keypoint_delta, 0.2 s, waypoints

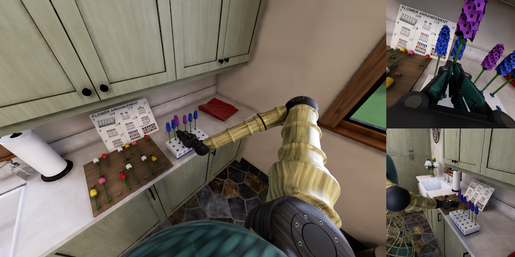R -95 594 653, -62 24 75, 77 0 64, 5. Base. Camera 770, 0 64 77, 100 0 0

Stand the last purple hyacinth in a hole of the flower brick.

R520510546503485506496485500 B500500500
